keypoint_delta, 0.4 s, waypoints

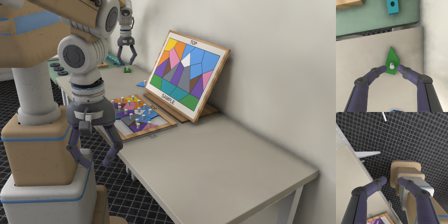R -143 372 498, 0 100 0, -100 0 -8, 23, tips 0 -20 146, 0 20 146. L -215 483 1540, 0 100 0, 89 0 45, 23, tips 0 20 146, 0 -19 147. Base. Camera 528, 1 45 89, 100 -2 0

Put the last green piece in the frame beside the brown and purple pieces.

R500500500t500500500i500500500 L501503500495500498503500502i500501500 B500500500
